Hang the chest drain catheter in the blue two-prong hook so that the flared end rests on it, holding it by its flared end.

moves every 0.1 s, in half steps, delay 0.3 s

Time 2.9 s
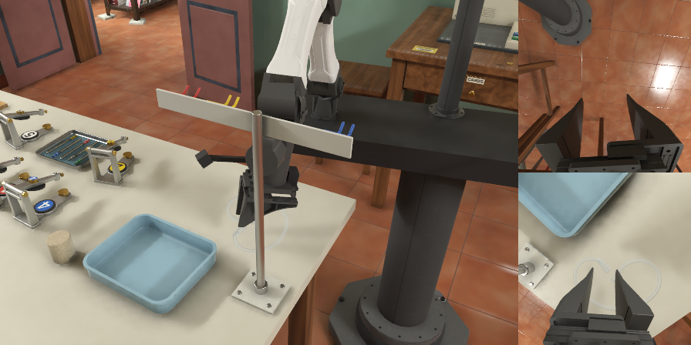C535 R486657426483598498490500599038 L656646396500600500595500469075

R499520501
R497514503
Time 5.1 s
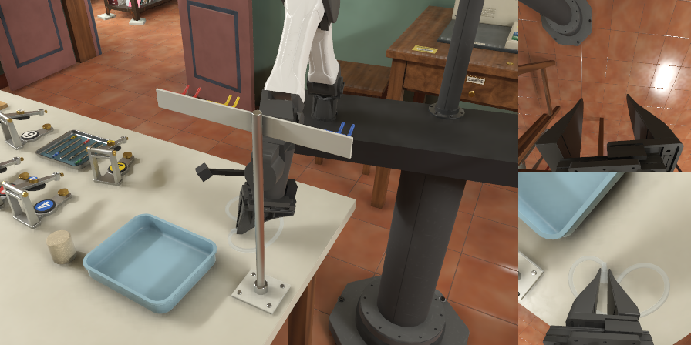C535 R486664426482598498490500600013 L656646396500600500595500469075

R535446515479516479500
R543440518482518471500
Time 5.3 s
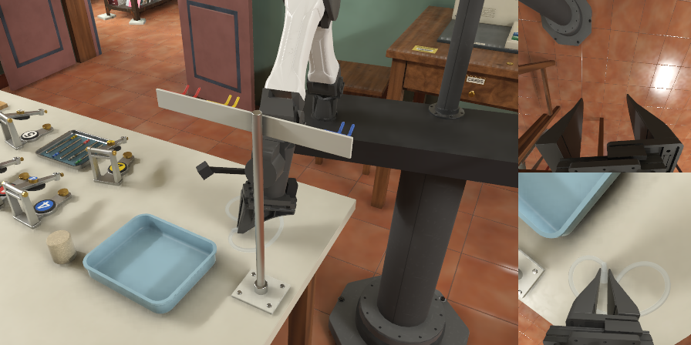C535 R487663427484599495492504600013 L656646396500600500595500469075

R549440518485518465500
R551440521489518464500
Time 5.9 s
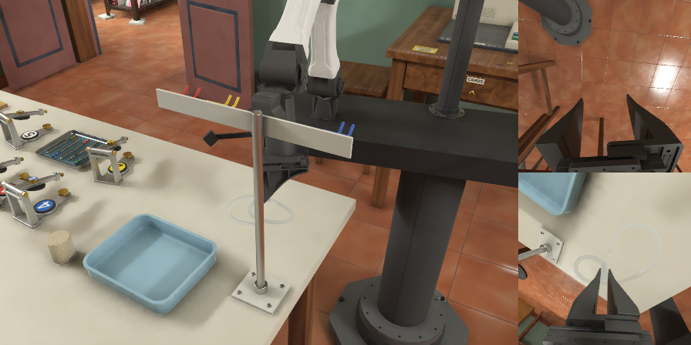C535 R499648432510597479513519597013 L656646396500600500595500469075

R546420491489516461500
R546418486489516461500
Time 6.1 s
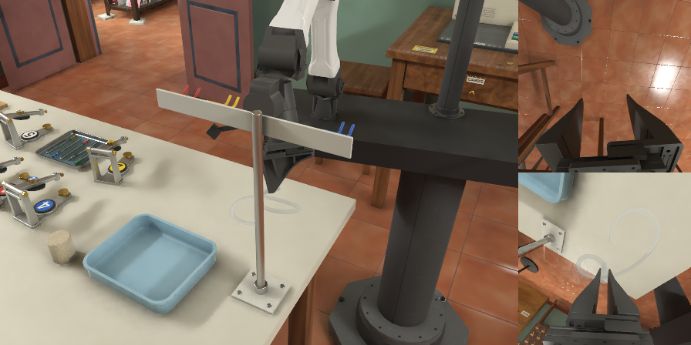C535 R504642433521595476521520596013 L656646396500600500595500469075

R545416481489516461500
R542416478489516464500
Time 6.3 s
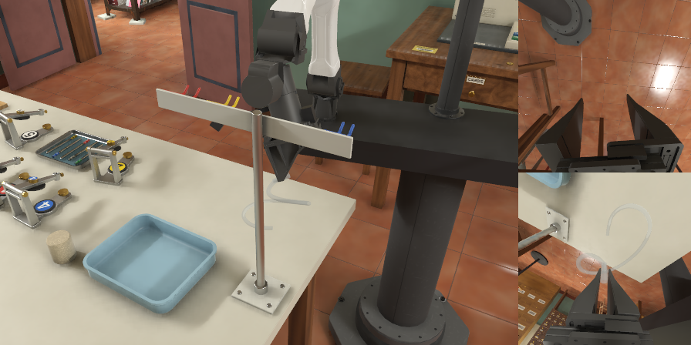C535 R509635432531591471528520594013 L656646396500600500595500469075

R538414474489518464500
R537412469488518463500
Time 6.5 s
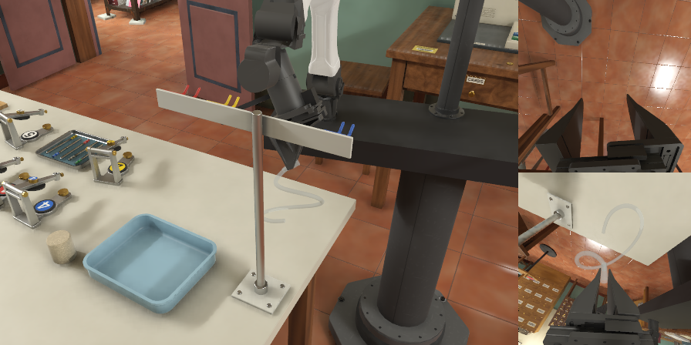C535 R513627430541585466536519591013 L656646396500600500595500469075

R537408464486518464500
R536406460486516464500
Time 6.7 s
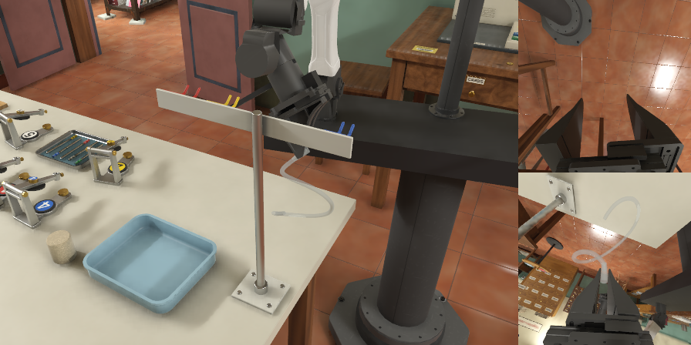C535 R518619428549578461544517588013 L656646396500600500595500469075

R532404455485518465500
R531404451484518464500
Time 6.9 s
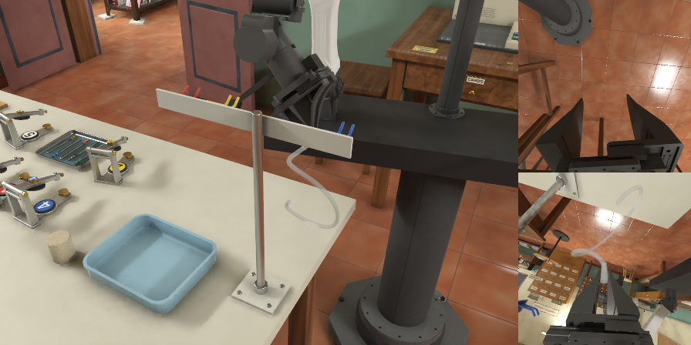C535 R521611425556569455551514585013 L656646396500600500595500469075

R531404445484518464500
R530404441482518465500
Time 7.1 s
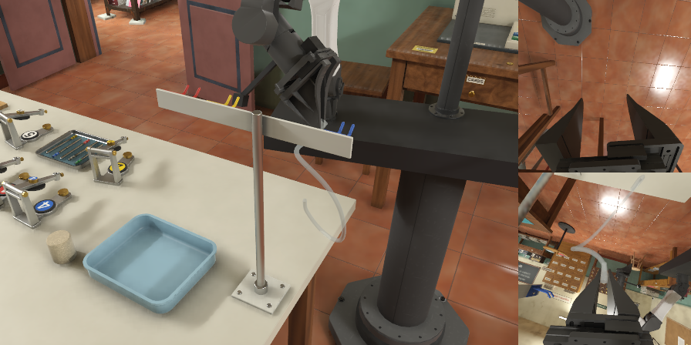C535 R525602421561560449557511581013 L656646396500600500595500469075

R527408441482518471500
R523414442482516473500
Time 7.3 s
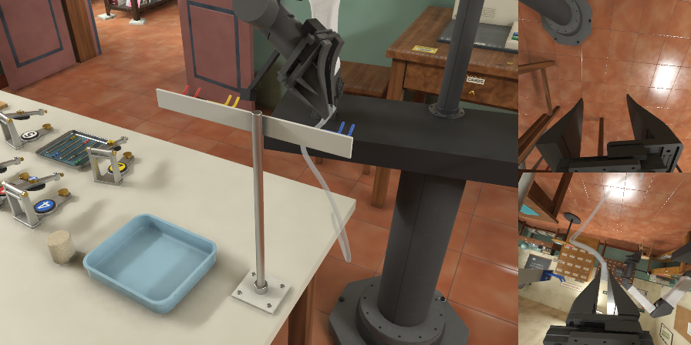C535 R527594416564550442564507576013 L656646396500600500595500469075

R519424446481514476500
R514434450483512481500
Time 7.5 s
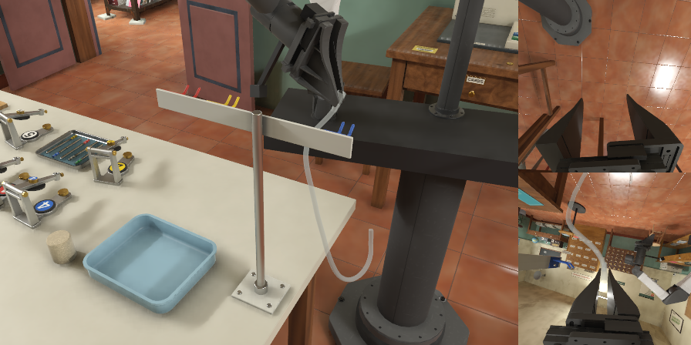C535 R530586410565539435570504572013 L656646396500600500595500469075

R512452460485508486500
R509468468489506491500
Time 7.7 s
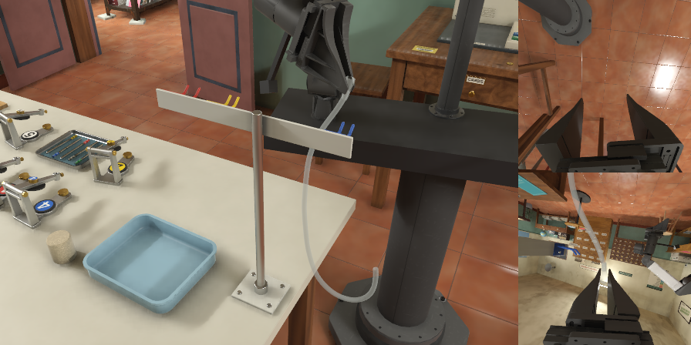C535 R532578404564530429574501567013 L656646396500600500595500469075

R504484480
R502496490
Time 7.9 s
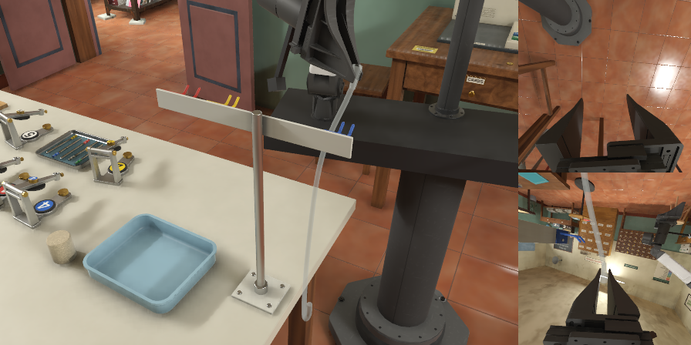C535 R533572399562522425577500564013 L656646396500600500595500469075

hold
hold
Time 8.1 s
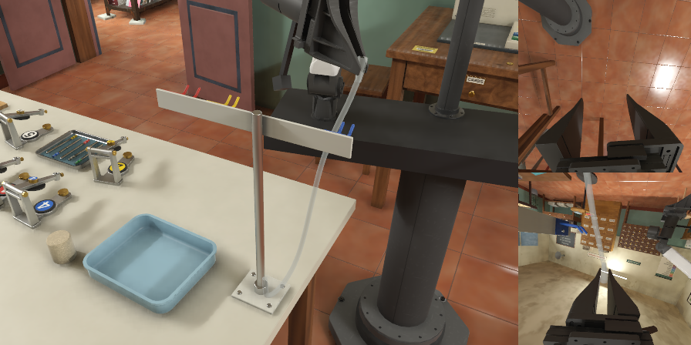C535 R533569397562518423578500563013 L656646396500600500595500469075

hold
hold
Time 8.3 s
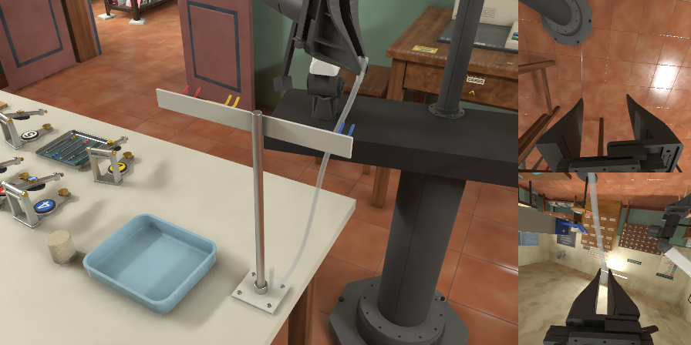C535 R533570396562518423578499562013 L656646396500600500595500469075

hold
hold
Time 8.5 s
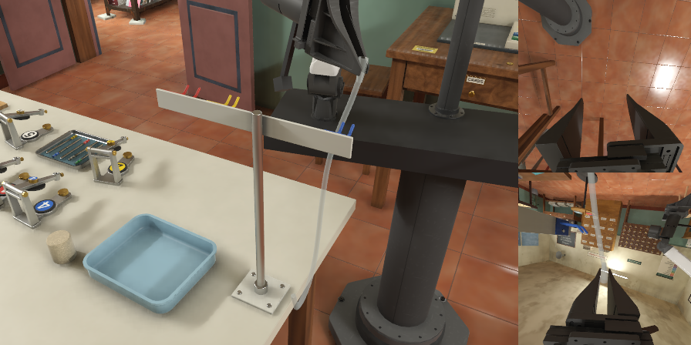C535 R533570396562518423578500562013 L656646396500600500595500469075

hold
hold
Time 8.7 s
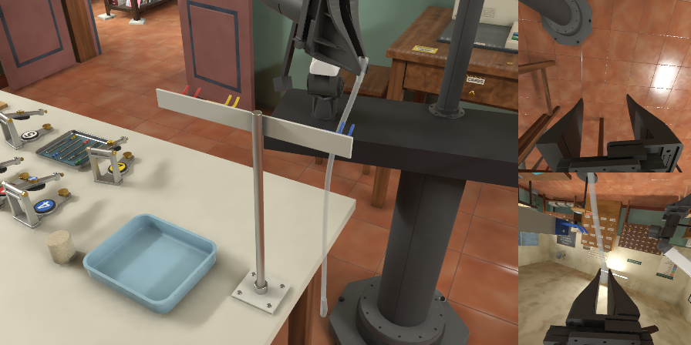C535 R533570396562518423578500562013 L656646396500600500595500469075

R495510480
R491522465
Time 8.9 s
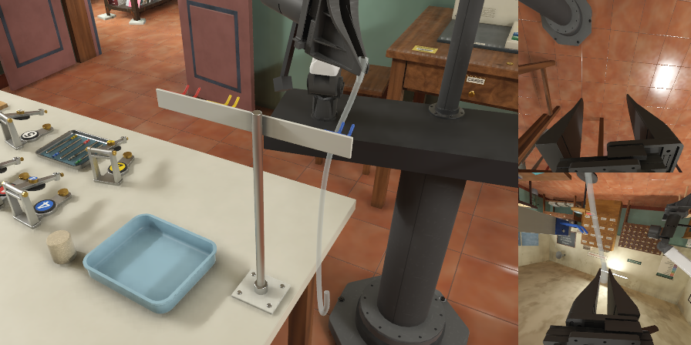C535 R533570396562518423578500562013 L656646396500600500595500469075

R488530460
R485530462
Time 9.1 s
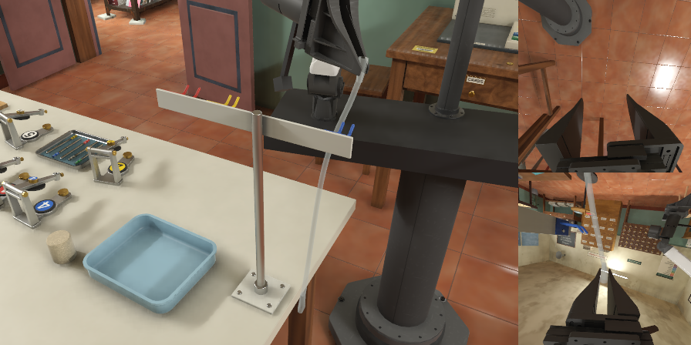C535 R533570396562518423578500562013 L656646396500600500595500469075

R486522464
R486516467
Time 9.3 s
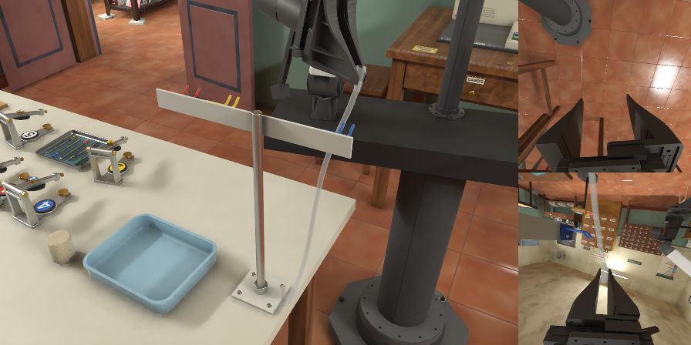C535 R532573392561518423578499562013 L656646396500600500595500469075

R486516469
R485518471
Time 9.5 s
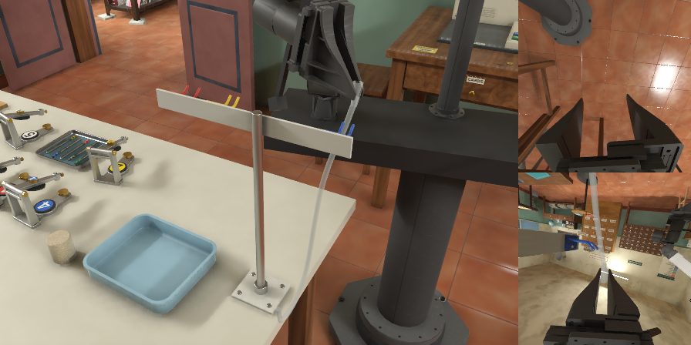C535 R530576389561518423578499562013 L656646396500600500595500469075

R481520476
R481518479
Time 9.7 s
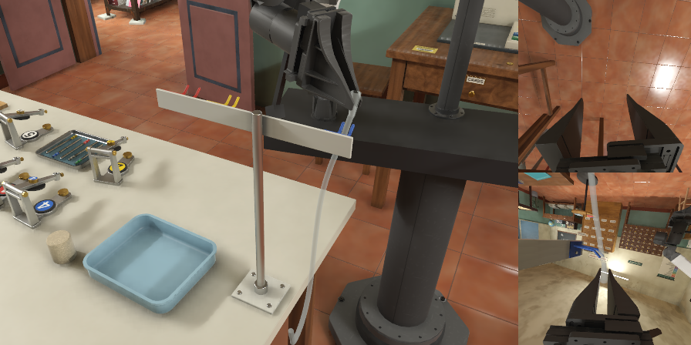C535 R529578386562518423578499562013 L656646396500600500595500469075

R488514481
R497508481
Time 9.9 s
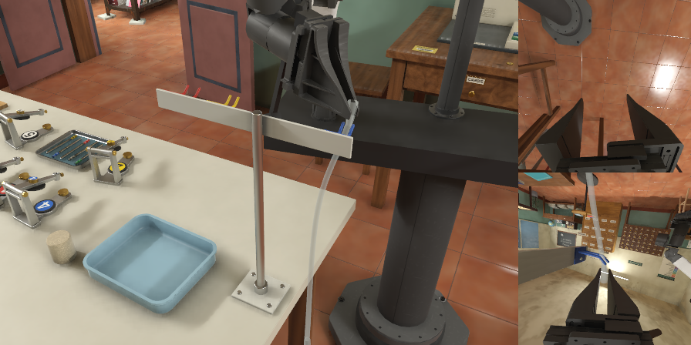C535 R528580383562518423578499563013 L656646396500600500595500469075

R495508486
R492512491
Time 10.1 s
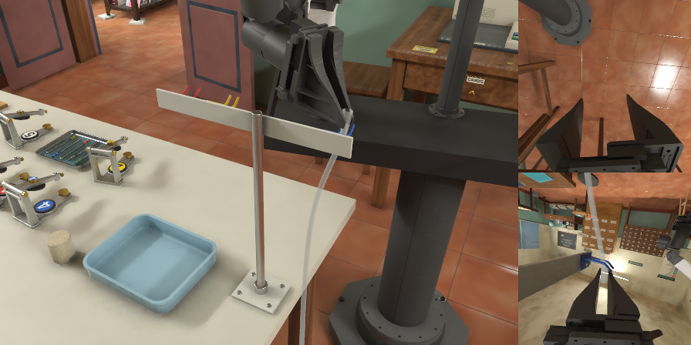C535 R526582382562518423578499562013 L656646396500600500595500469075

R493514495
R500514494
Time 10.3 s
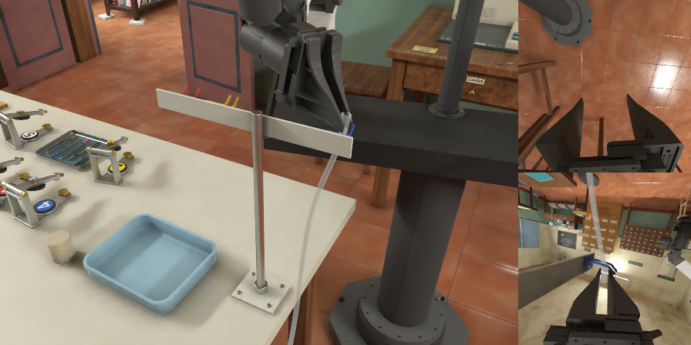C535 R526582380562518423578499563013 L656646396500600500595500469075

R502514496500500500500
hold
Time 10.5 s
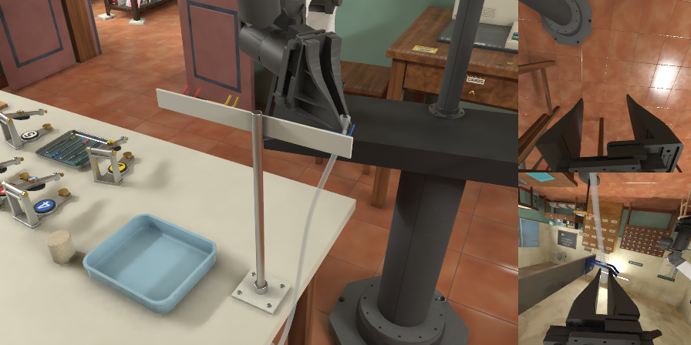C535 R525583380561517423578500562013 L656646396500600500595500469075

hold
hold
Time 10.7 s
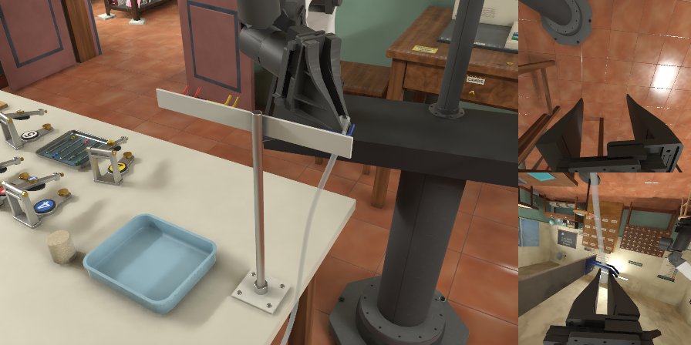C535 R526583380562517423578500563013 L656646396500600500595500469075

hold
hold
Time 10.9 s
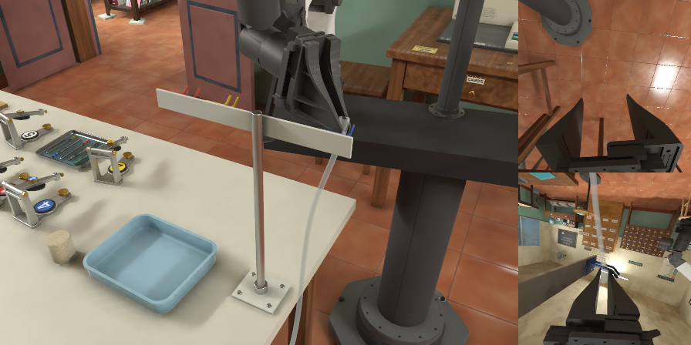C535 R526583380561517423578501562013 L656646396500600500595500469075

hold
hold
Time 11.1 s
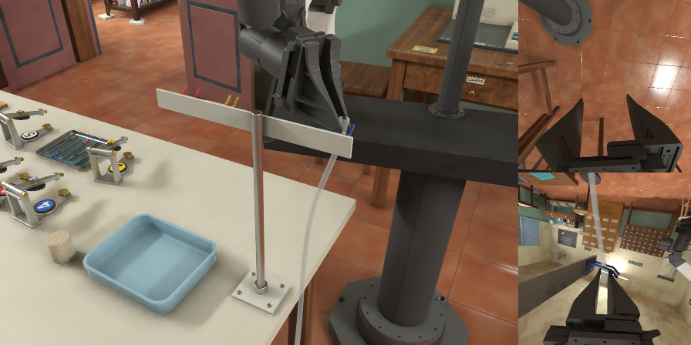C535 R526583380561517423578501562013 L656646396500600500595500469075

hold
hold
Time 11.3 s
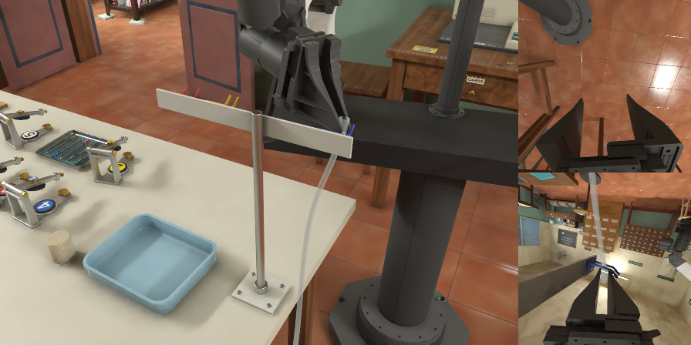C535 R526583380561517423578501562013 L656646396500600500595500469075

hold
hold
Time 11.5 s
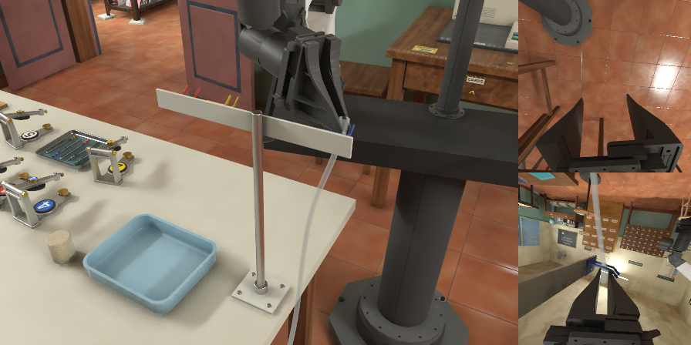C535 R526583380561517423578501562013 L656646396500600500595500469075

R499512499501500499510
hold
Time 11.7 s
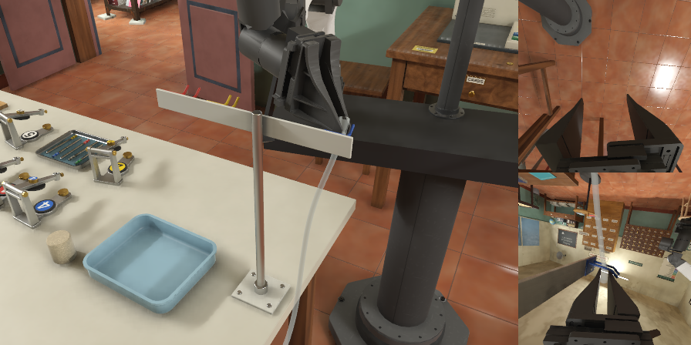C535 R526583380561517423578501562013 L656646396500600500595500469075

hold
R507514502506498497500
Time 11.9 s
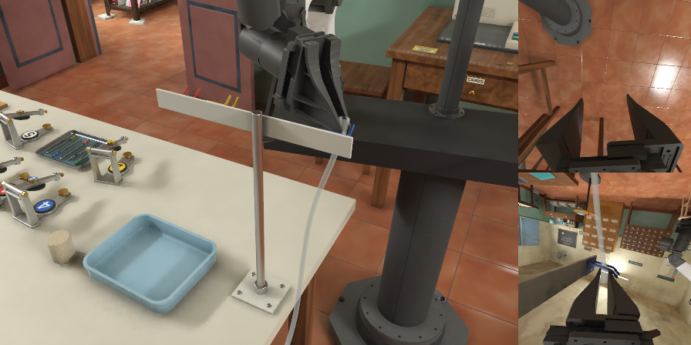C535 R525583380561517423578501562013 L656646396500600500595500469075

R501508507
R492496515
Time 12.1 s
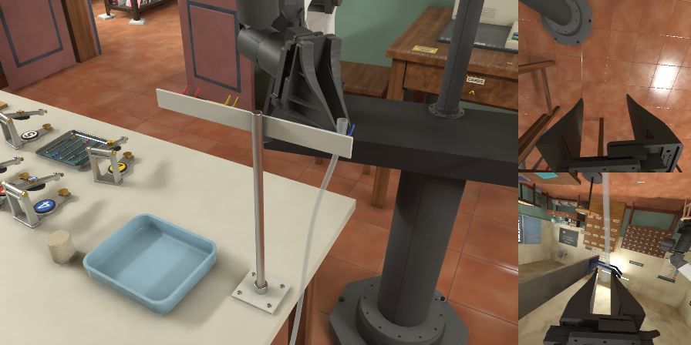C535 R525583379561516422579502562023 L656646396500600500595500469075

R488484529506498497514
R481476544
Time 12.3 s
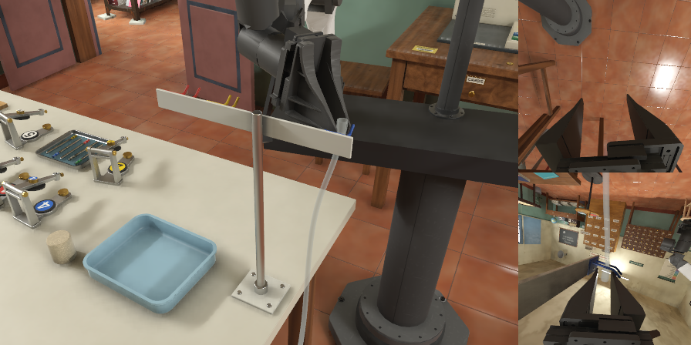C535 R525583379560516422579502562023 L656646396500600500595500469075

R488476567504498496539
R504476580
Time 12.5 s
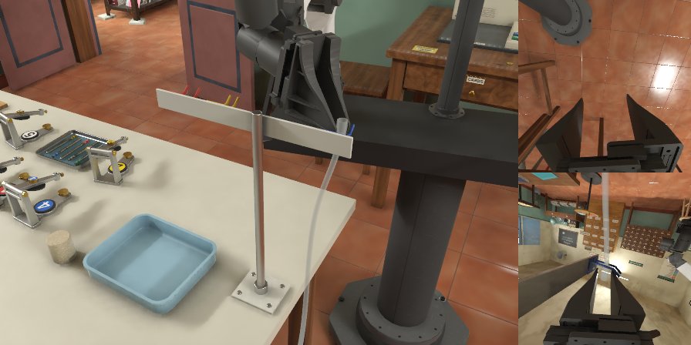C535 R524582380561517422579502562027 L656646396500600500595500469075

R521480586501498499500
R529488584
